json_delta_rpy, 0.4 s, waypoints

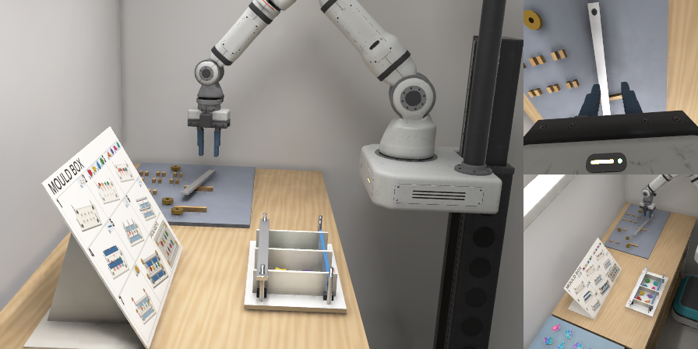R 598 -70 105, -1 0 -100, -99 14 1, 32. Base. Camera 431 1721 537, 1 -96 -27, -100 -2 4

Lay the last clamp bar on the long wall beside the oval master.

{"arm": {"position": {"x": 12.5, "y": -46.7, "z": -25.8}, "rotation": {"roll": -0.2, "pitch": -0.1, "yaw": 0.0}}, "base": {"forward": -0.1, "left": 0.0, "turn_left": 0.0}}
